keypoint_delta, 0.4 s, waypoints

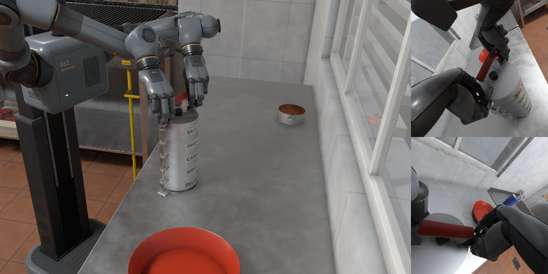R -103 498 1036, 0 100 0, 47 0 -88, 23, tips 16 26 124, 25 65 124, 6 66 124, -14 43 56. L -24 498 1160, 0 100 0, -32 0 95, 23, tips 17 -26 123, 25 -66 125, 6 -66 124, -14 -43 56. Base. Camera 764, 2 47 88, 100 -3 0

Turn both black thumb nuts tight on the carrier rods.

R498500500472501482530501521t500496500i500505500m500504500r500498505 L500500499478500498520501504t500504500i500495500m500496500r500500502 B500500500
